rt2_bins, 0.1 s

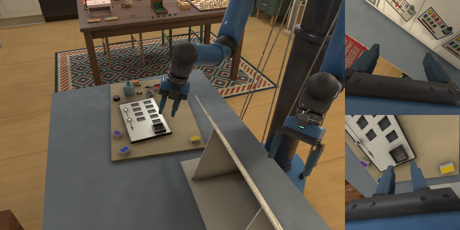R 598 -42 928, 25 -12 -96, -81 53 -27, 35. L 436 352 929, 47 18 -87, 17 -98 -11, 94. Base. Camera 981 619 1505, -41 -67 -62, -85 53 -1

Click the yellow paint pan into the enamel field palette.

0 123 136 125 135 120 103 161 128 128 128 128 128 128 0 128 128 128
